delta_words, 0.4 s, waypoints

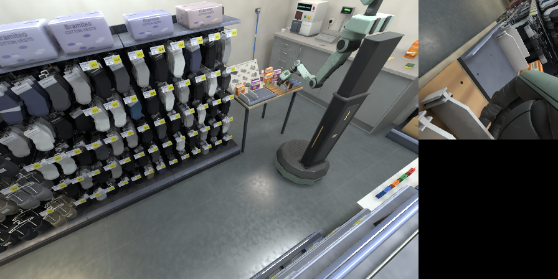R 763 1031 1871, -16 93 34, -89 1 -46, 12, tips 20 40 148, 31 71 150, 9 70 150, -14 48 80. Base. Camera 1900, -5 71 70, 100 6 0

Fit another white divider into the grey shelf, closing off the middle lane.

R down 4 tipaway 0 close 12t500506501i500493500m500493500r500500500
